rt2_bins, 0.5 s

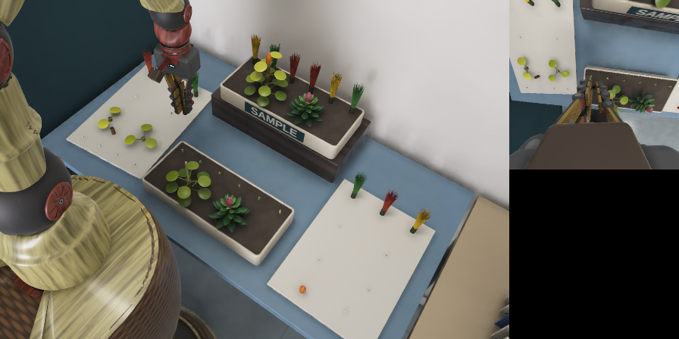R 487 139 231, 1 0 -100, 18 -98 0, 9. Base. Camera -54 -436 1053, 48 32 -82, 58 -81 3

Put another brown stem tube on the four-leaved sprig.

0 61 71 141 129 128 105 255 128 128 128
